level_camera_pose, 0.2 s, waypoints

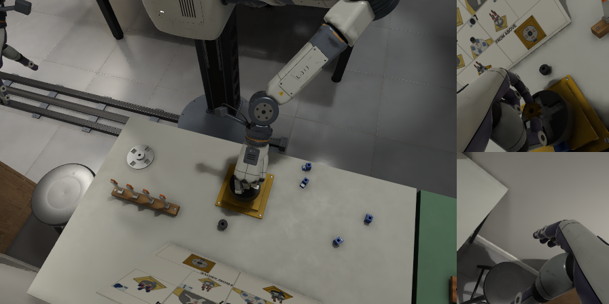R -564 544 520, 0 100 0, -32 0 -95, 96, tips 15 -12 123, 21 106 124, 4 106 125, -13 107 122, -28 104 102. L -3 761 331, 0 100 -3, 31 3 95, 12, tips 17 -27 107, 18 -65 108, 6 -44 64, -10 -42 58, -22 -41 52. Camera 834, -6 87 48, 100 7 0
R359636380500600500468500405096t500500500i500500500m500500500r500500500l500500500 L499690333500600497531503595012t500500500i500500500m500500500r500500500l500500500

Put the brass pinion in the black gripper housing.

L499691333500600497531503595000t500498499i501505498
